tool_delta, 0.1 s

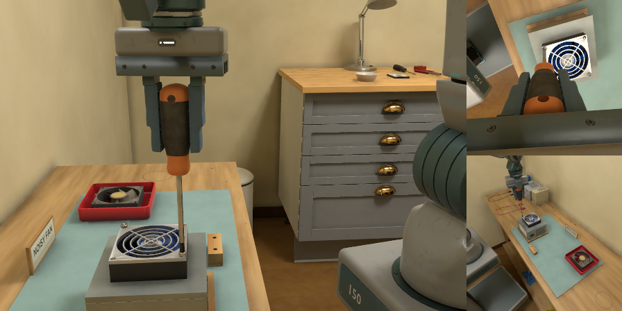R -63 138 487, 0 100 -1, -99 0 11, 32. Camera 408, 0 30 95, 100 0 0

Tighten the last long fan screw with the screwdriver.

R500501502499500555491
